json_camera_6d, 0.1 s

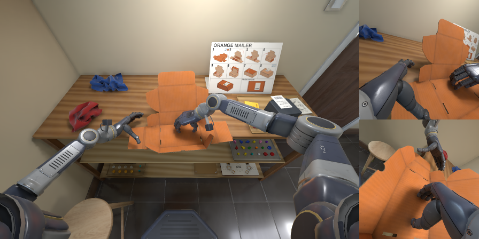R 33 58 723, -1 61 80, -100 -8 4, 61, tips 10 7 124, 22 81 125, 4 84 125, -13 85 121, -28 87 109. L -184 42 697, 81 31 50, 9 78 -62, 96, tips 15 36 106, 21 -130 107, 4 -130 108, -13 -131 104, -31 -125 83. Base. Head 0 50. Camera 1411, 0 -64 -77
{"right": {"position": [0.033, 0.058, 0.723], "rotation": [-0.088, 0.792, -0.604, -0.996, -0.076, 0.045], "gripper": 0.061, "thumb": [0.010, 0.007, 0.124], "index": [0.022, 0.081, 0.125], "middle": [0.004, 0.084, 0.125], "ring": [-0.013, 0.085, 0.121], "little": [-0.028, 0.087, 0.109]}, "left": {"position": [-0.184, 0.042, 0.697], "rotation": [0.579, -0.551, -0.601, 0.092, 0.776, -0.624], "gripper": 0.096, "thumb": [0.015, 0.036, 0.106], "index": [0.021, -0.130, 0.107], "middle": [0.004, -0.130, 0.108], "ring": [-0.013, -0.131, 0.104], "little": [-0.031, -0.125, 0.083]}, "base": [0.000, 0.000, 0.000], "head": [-0.001, 0.879]}

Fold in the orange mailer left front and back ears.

{"right": {"position": [0.034, 0.067, 0.729], "rotation": [-0.123, 0.788, -0.603, -0.992, -0.108, 0.061], "gripper": 0.057, "thumb": [0.015, 0.011, 0.125], "index": [0.021, 0.083, 0.126], "middle": [0.004, 0.084, 0.125], "ring": [-0.013, 0.085, 0.121], "little": [-0.028, 0.088, 0.109]}, "left": {"position": [-0.188, 0.076, 0.675], "rotation": [0.608, -0.564, -0.559, 0.186, 0.785, -0.591], "gripper": 0.096, "thumb": [0.015, 0.036, 0.106], "index": [0.021, -0.130, 0.108], "middle": [0.004, -0.130, 0.109], "ring": [-0.013, -0.131, 0.104], "little": [-0.030, -0.126, 0.083]}, "base": [0.000, 0.000, -0.001], "head": [-0.001, 0.879]}
